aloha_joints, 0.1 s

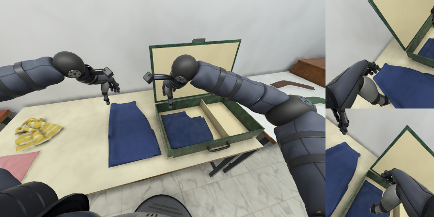R joints 88 15 -74 102 58 -88 61, 520 58 283, 0 0 -100, 93 37 0, 80, tips 15 -1 125, 21 94 125, 4 94 125, -12 95 122, -27 94 107. L joints 123 75 -112 120 75 -69 50, 501 328 283, 0 0 -100, -100 -3 0, 80, tips 15 1 124, 21 -94 126, 4 -94 126, -13 -95 122, -28 -96 107. Torso joints 701. Base. Head 10 45. Camera 130 15 615, 70 12 -71, 17 -99 0
[2.139, 1.313, -1.950, 2.098, 1.300, -1.205, 0.867, 0.83, 0.015, 0.001, 0.124, 0.021, -0.094, 0.126, 0.004, -0.094, 0.126, -0.013, -0.095, 0.122, -0.028, -0.096, 0.107, 1.534, 0.264, -1.291, 1.785, 1.016, -1.541, 1.066, 0.83, 0.015, -0.001, 0.125, 0.021, 0.094, 0.125, 0.004, 0.094, 0.125, -0.012, 0.095, 0.122, -0.027, 0.094, 0.107, 0.701, 0.000, 0.000, 0.000, 0.173, 0.786]

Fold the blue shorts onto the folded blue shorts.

[2.139, 1.309, -1.949, 2.097, 1.301, -1.207, 0.869, 0.83, 0.015, 0.000, 0.124, 0.021, -0.094, 0.126, 0.004, -0.093, 0.126, -0.013, -0.095, 0.122, -0.027, -0.095, 0.106, 1.533, 0.266, -1.291, 1.787, 1.016, -1.540, 1.066, 0.83, 0.015, -0.001, 0.125, 0.021, 0.094, 0.125, 0.004, 0.093, 0.125, -0.012, 0.095, 0.122, -0.028, 0.096, 0.107, 0.701, 0.000, 0.000, 0.086, 0.173, 0.787]
